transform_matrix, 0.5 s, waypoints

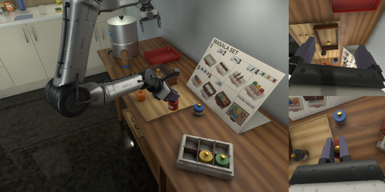R 277 -163 134, 74 8 -67, 10 -100 -1, 15. L 277 355 269, 12 -12 -99, 99 3 12, 94. Base. Camera 61 -848 689, 9 79 -61, 98 -16 -6
right matrix: 0.668 0.097 0.738 0.277 0.061 -0.995 0.076 -0.163 0.742 -0.005 -0.670 0.134; gripper: 0.015
left matrix: -0.018 0.993 0.120 0.277 0.993 0.032 -0.117 0.355 -0.120 0.117 -0.986 0.269; gripper: 0.094
base: 0.000 0.000 0.000

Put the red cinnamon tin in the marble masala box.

right matrix: 0.639 -0.291 0.712 0.274 -0.196 -0.957 -0.216 -0.357 0.744 -0.002 -0.668 0.150; gripper: 0.000
left matrix: -0.018 0.993 0.120 0.277 0.993 0.032 -0.116 0.355 -0.119 0.117 -0.986 0.269
